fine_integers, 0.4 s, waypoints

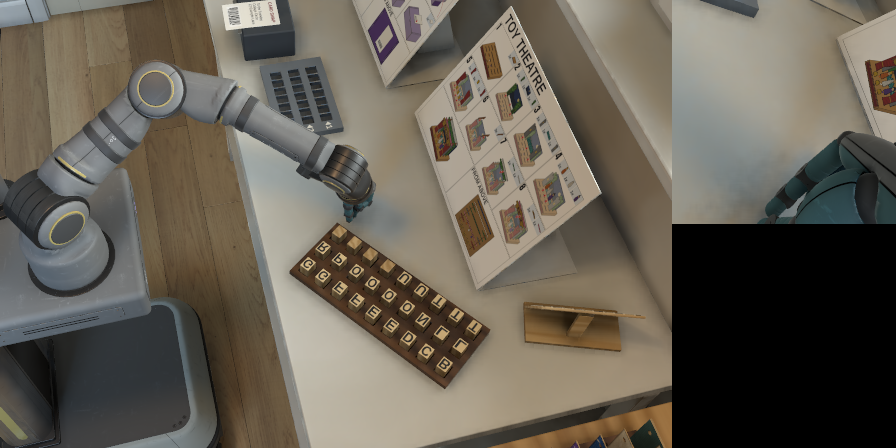R 566 -22 21, -20 -15 -97, 78 57 -25, 0, tips 13 31 105, 13 47 105, 5 37 62. Base. Camera 290 -796 1255, 16 52 -84, 97 -26 3
56635,-2223,2143,-13591,-26834,3403,0,1252,3147,10475,1350,4677,10539,497,3660,6239,0,0,0

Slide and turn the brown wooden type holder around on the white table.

53204,-3520,1562,-12537,-27458,3465,49,1231,3160,10467,1361,4688,10564,485,3667,6243,10,-19,7
